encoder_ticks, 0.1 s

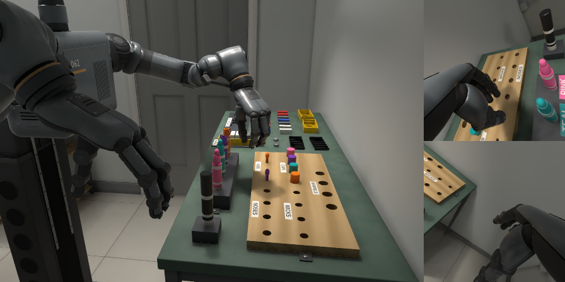R joints -15 56 43 135 69 -95 16, 407 -450 213, 0 0 -100, 100 0 0, 96, tips 17 -13 122, 29 106 123, 6 107 125, -18 107 121. L joints 52 49 -50 118 59 -69 25, 546 13 121, -1 0 -100, -66 75 1, 26, tips 17 -26 124, 25 -68 125, 6 -67 125, -13 -40 66. Torso joints 654. Base. Camera 589 -787 412, -17 92 -34, 99 17 -3
1882,2683,2537,3587,2834,968,2227,96,17,-13,122,29,106,123,6,107,125,-18,107,121,2644,2602,1481,3393,2724,1266,2327,26,17,-26,124,25,-68,125,6,-67,125,-13,-40,66,654,0,0,2048

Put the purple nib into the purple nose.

1882,2682,2537,3586,2834,968,2227,96,17,-13,122,29,106,124,6,107,125,-18,107,121,2630,2577,1458,3316,2692,1313,2300,26,17,-25,123,25,-68,125,6,-67,125,-13,-40,66,654,0,0,2048
